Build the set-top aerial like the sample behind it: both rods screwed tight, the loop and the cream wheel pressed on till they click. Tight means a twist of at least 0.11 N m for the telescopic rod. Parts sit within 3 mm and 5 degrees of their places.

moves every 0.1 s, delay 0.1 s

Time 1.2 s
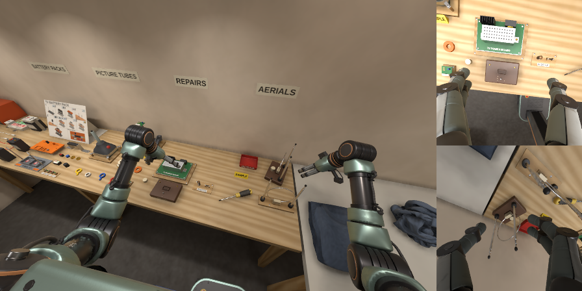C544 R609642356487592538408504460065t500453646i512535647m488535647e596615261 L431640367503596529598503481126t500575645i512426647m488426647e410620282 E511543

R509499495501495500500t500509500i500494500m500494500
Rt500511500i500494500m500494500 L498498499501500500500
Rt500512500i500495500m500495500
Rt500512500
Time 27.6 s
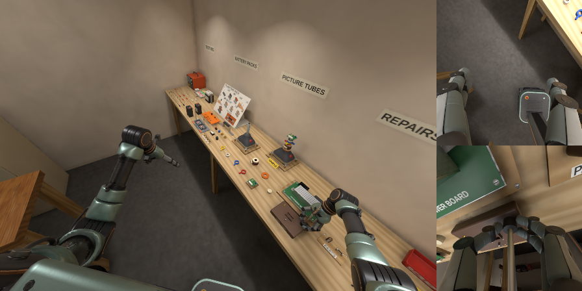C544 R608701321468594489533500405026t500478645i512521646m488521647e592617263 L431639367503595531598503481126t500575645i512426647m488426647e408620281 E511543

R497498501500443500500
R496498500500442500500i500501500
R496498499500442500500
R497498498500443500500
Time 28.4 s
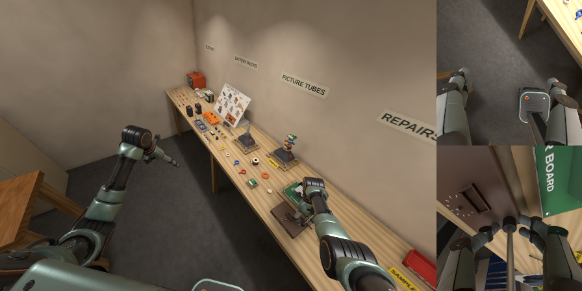C544 R607701320513594468592500538032t500475645i512524646m488524647e576622264 L431639367503595531598503481126t500575645i512426647m488426647e408620281 E511543

R499499496500443500500
R499499496500444500500
R500500495500442500500
R501500495500442500500
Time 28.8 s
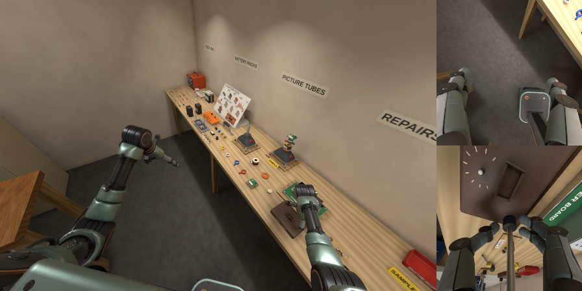C544 R607701320532594488536500593032t500475645i512524646m488524647e570631248 L431639367503595531598503481126t500575645i512426647m488426647e409620281 E511543

R502500496500443500500
R502499497500444500500
R503500497500442500500
R503500497500442500500
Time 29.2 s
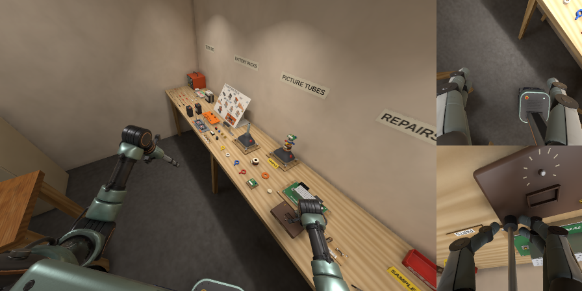C544 R607701319530594515456500590032t500475645i512524646m488524647e574634232 L431639367503595531598503481126t500575645i512426647m488426647e409620281 E511543

R503499498500444500500
R503499499500445500500
R504499499501447500500
R503500499500456500500
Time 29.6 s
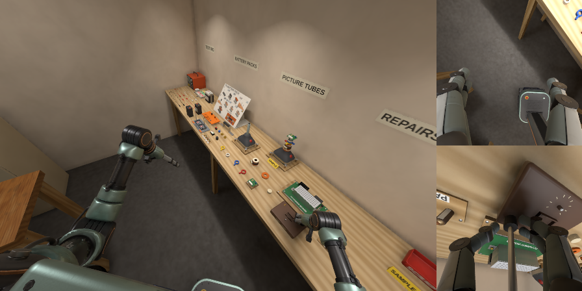C544 R608701320511594532405500531032t500475645i512524646m488524647e585631224 L431639367503595531598503481126t500575645i512426647m488426647e409620282 E511543

R502499500500466500500
R500499500500480500500
hold
hold
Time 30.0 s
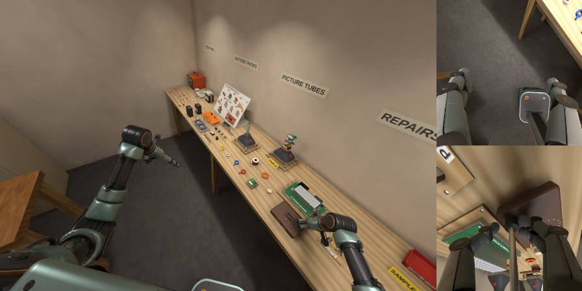C544 R608701320497594534400500490032t500475645i512524646m488524647e589629224 L431639367503595531598503481126t500575645i512426647m488426647e408620281 E511543

R500499499500500500500
R500499499
Rt500503500i500496500m500496500
Rt500504500m500495500
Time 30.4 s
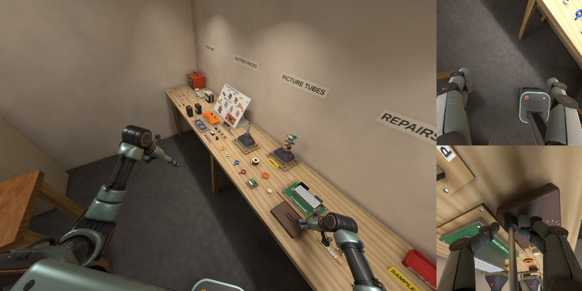C544 R608701320497594534400500490031t500475645i512523646m488524647e590629224 L431639367503595531598503481126t500575645i512426647m488426647e409620281 E511543

Rt500504500i500496500m500495500
Rt500504500i500496500m500495500
Rt500504500i500496500m500496500
Rt500502499i500498499m500498499
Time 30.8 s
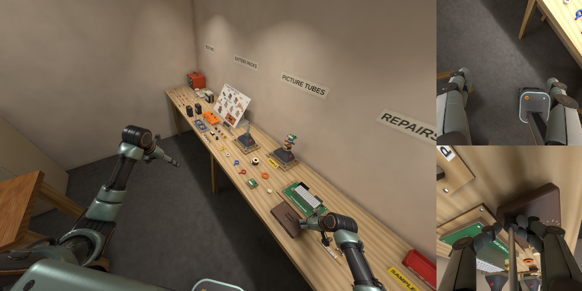C544 R608701320497594534400500490021t500481645i512519647m488518647e590629224 L431639367503595531598503481126t500575645i512426647m488426647e409620281 E511543

Rt500511496i500491497m500491497
Rt500518492i500485494m500485494
R501499499500502500500t500520491i500483493m500483493
R500499498500512500500
R499499498500525500500i500482493m500483493
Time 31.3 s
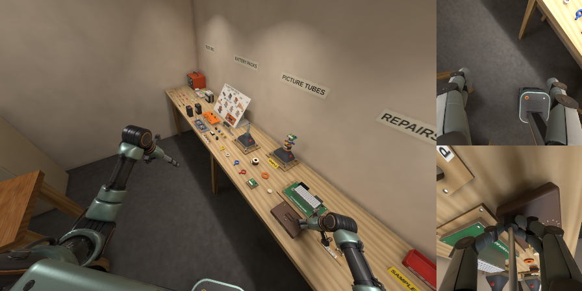C544 R608701320499594534400500497015t500485644i512517646m488516646e589630224 L431639367503595531598503481126t500575645i512426647m488426647e409620281 E511543

R498499498500539500500i500483494
R497498498500547500500t500517492m500484494
R497498499500553500500i500484494m500485494
R497499500500555500500t500516493
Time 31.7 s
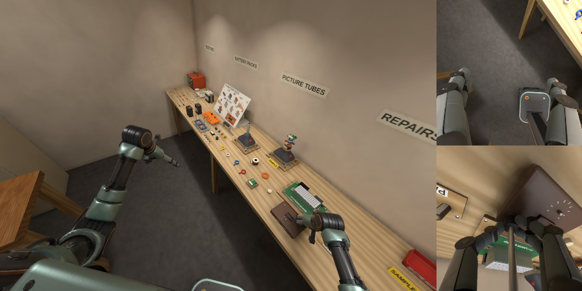C544 R608701319519594528417500556015t500484644i512517646m488516646e579633226 L431639367503595531598503481126t500575645i512426647m488426647e409620281 E511543

R497498501501557500500i500485495m500486495
R498498502501558500500
R498498503500558500500
R499498503500557500500t500515494i500486495m500487495
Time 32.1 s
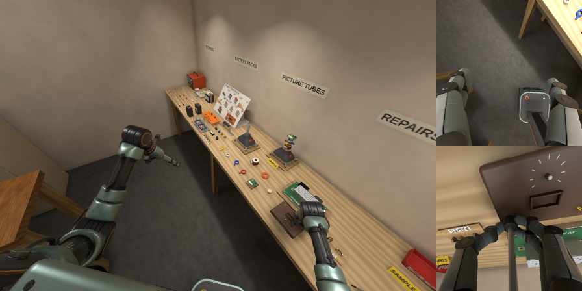C544 R607701319533594505484500599015t500484644i512517646m488515646e571633239 L431639367503595531598503481126t500575645i512426647m488426647e409620281 E511543

R499499503500557500500t500514494i500487495m500488495
R500499503500558500500t500513494i500488496m500489496
R500498503500557500500i500489496m500490496
R501498503500557500500t500513495
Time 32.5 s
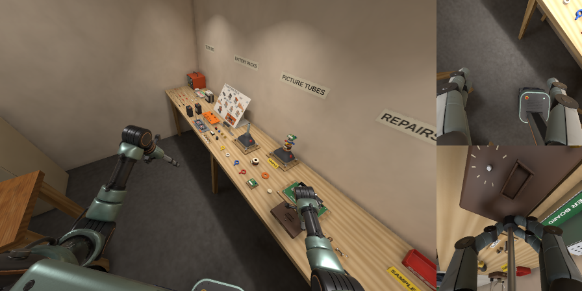C544 R607701320527594479561500579016t500483644i512516646m488515646e572627257 L431639367503595531598503481126t500575645i512426647m488426647e409620281 E511543

R502499502500557500500i500490497
R502498502501557500500
R503498501501558500500
R503499500501558500500
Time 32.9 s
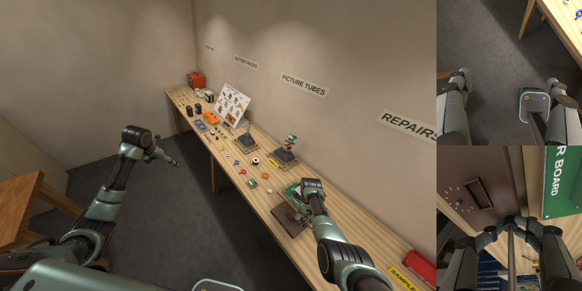C544 R607701320504594466599500511016t500483644i512516646m488516646e580618269 L431639367503595531598503481126t500575645i512426647m488426647e409620281 E511543

R503499500500559500500
R503499499500557500500t500512496i500491497m500491497
R503499498500557500500t500511496
R503499498501557500500
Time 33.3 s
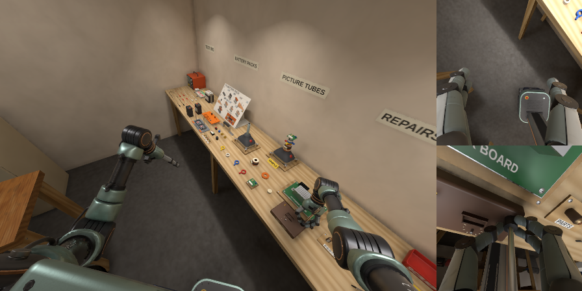C544 R608701321477594474575500434016t500483645i512517646m488516646e589613270 L431639367503595531598503481126t500575645i512426647m488426647e408620281 E511543

R503499497500557500500t500510496i500492497m500491497
R503499496500557500500
R502499496500549500500t500509496m500492497
R501499497500540500500i500493497
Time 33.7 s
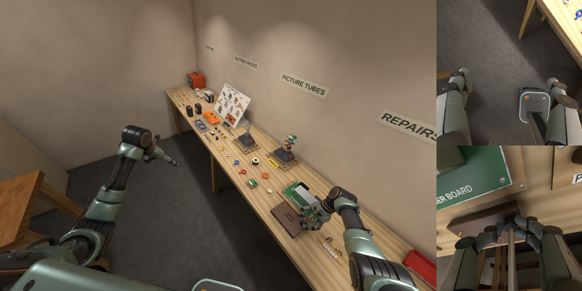C544 R608701321466594498508500400016t500483645i512517646m488516646e594620254 L431639367503595531598503481126t500575645i512426647m488426647e408620281 E511543

R500499498500524500500
R500499498500509500500
R500499499500502500500t500511495i500491497m500490496
Rt500512495i500490497
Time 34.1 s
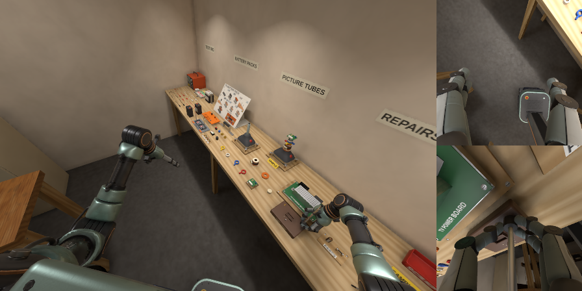C544 R608701320466594505486500401016t500483644i512517646m488516646e595622249 L431639367503595531598503481126t500575645i512426647m488426647e409620281 E511543

Rt500511496i500491497m500491497
R500498499500498500500t500504499i500496499m500496499
R500499499500497500500t500499500i500501500m500501500
R500499499500489500500t500498500i500502500m500502500
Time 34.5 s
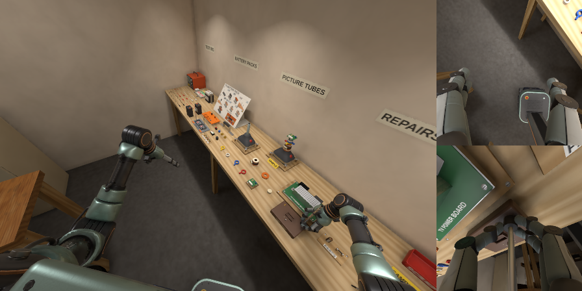C544 R608701321466594504488500401018t500482645i512517646m488517647e595622250 L431639367503595531598503481126t500575645i512426647m488426647e409620281 E511543

R500499500500479500500t500497500i500503500m500503500
R499499501500464500500t500496500i500504500m500504500
R498499501500452500500t500495500i500504500m500506500
R497498501500445500500i500503500
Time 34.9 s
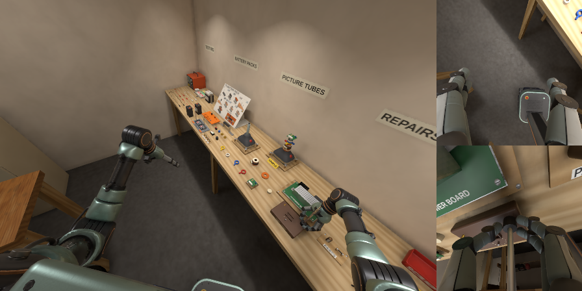C544 R608701321467594489534500406026t500478645i512521646m488521647e593618261 L431639367503595531598503481126t500575645i512426647m488426647e408620281 E511543

R496498501500442499500i500502500m500503500
R496498500500443499500
R496498499500443499500t500499501i500501500
R497498498500443500500
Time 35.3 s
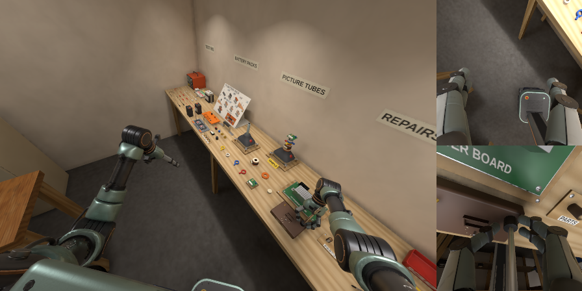C544 R608701321487594469592500461031t500476645i512523646m488524647e586613272 L431639367503595531598503481126t500575645i512426647m488426647e408620281 E511543

R497499497500443500500
R497499497500442500500
R497499497500443500500
R498499496499443500500
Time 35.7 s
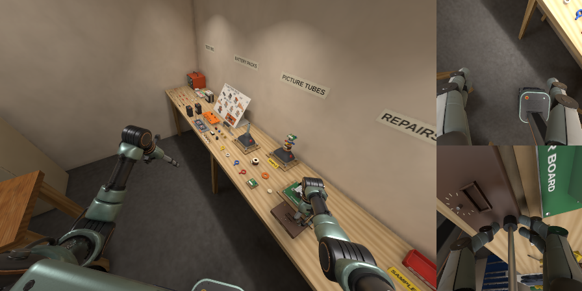C544 R607701320514594469591500541032t500475646i512524646m488524647e577622265 L431639367503595531598503481126t500575645i512426647m488426647e408620281 E511543

R499499496499443500500
R499499496500442500500
R500499496500443500500
R500500495500442500500
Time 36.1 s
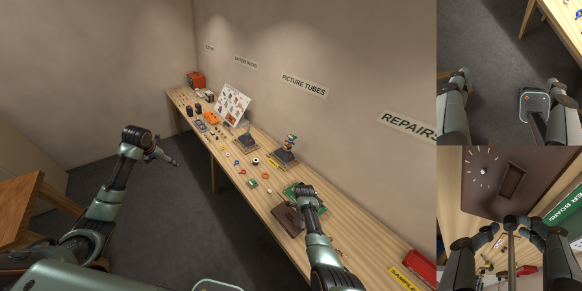C544 R607700320532594489534500594032t500475646i512524646m488524647e570630250 L431639367503595531598503481126t500575645i512426647m488426647e409620281 E511543

R501500496499442500500
R502500496499442500500
R503499497500443500500
R503500497500442500500
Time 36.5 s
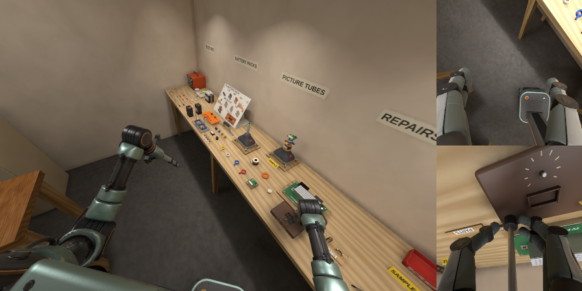C544 R607700319531594516454500589032t500475646i512524646m488524647e573634233 L431639367503595531598503481126t500575645i512426647m488426647e409620281 E511543

R503499498500443500500
R503499498500445500500
R503499499500445501500
R503500499500451500500
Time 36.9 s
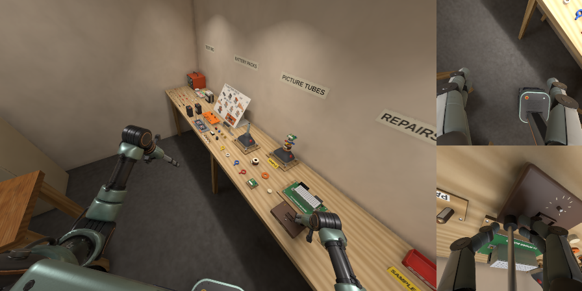C544 R608700319510594533405500530032t500475646i512524646m488524647e584631224 L431639367503595531598503481126t500575645i512426647m488426647e409620282 E511543

R503499500500460500500
R501499500500475500500
R500499499500488500500
hold
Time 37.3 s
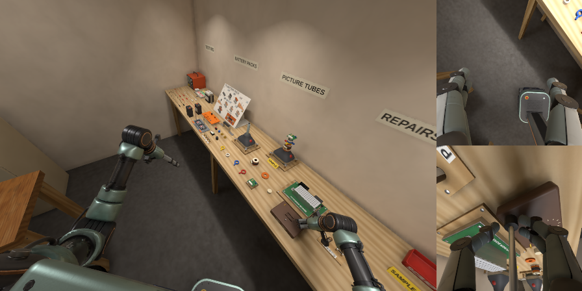C544 R608700320497594534400500490032t500475646i512524646m488524647e589629224 L431639367503595531598503481126t500575645i512426647m488426647e408620281 E511543

hold
hold
R500499499
Rt500506500i500496500m500495500
hold
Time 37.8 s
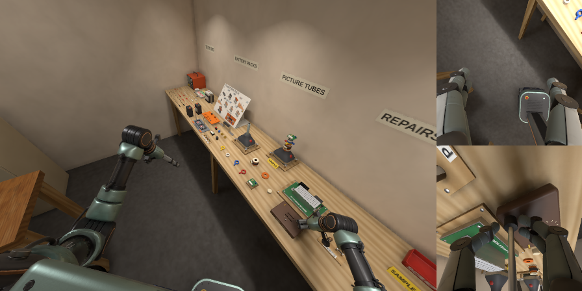C544 R608700319497594534400500490030t500476646i512523646m488523647e590629224 L431639367503595531598503481126t500575645i512426647m488426647e409620281 E511543

Rt500506500i500496500m500495500
Rt500504500i500496500m500495500
Rt500502499i500499500m500499500
Rt500507497i500496499m500495498
Rt500511496i500493498m500492497
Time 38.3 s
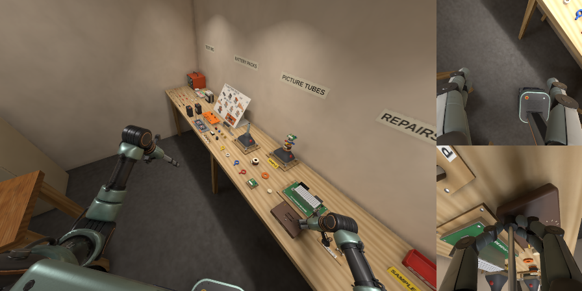C544 R608700319497594534400500490017t500484645i512518646m488518646e590629224 L431639367503595531598503481126t500575645i512426647m488426647e409620281 E511543

Rt500506498i500496499m500495498
R500499499500503500500t500506498i500496499m500494498
R499499499500514500500t500507497i500495498m500493498
R498499499500526500500t500508497i500494498m500492498
R497499499500539500500
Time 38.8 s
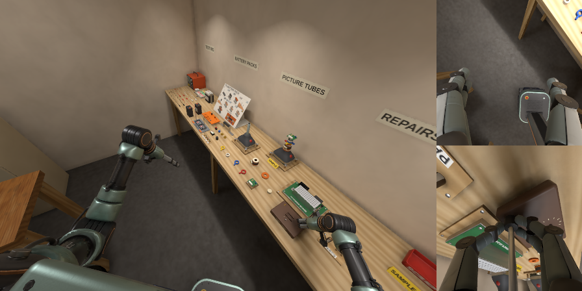C544 R608700319503594534400500509016t500484645i512517646m488518646e587630224 L431639367503595531598503481126t500575645i512426647m488426647e409620281 E511543

R497499499500548500500i500494498
R497499500500553500500
R497499500501556500500
R497499501501558499500
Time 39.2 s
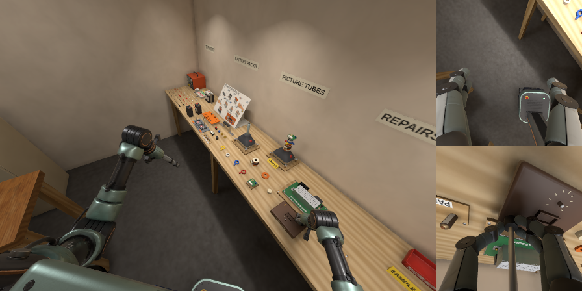C544 R608701319525594523432500573016t500484645i512517646m488517646e576634229 L431639367503595531598503481126t500575645i512426647m488426647e409620281 E511543

R498499502500557499500
R499498502500557500500t500507498i500495499
R499499502501557500500m500493498
R500499502501558500500
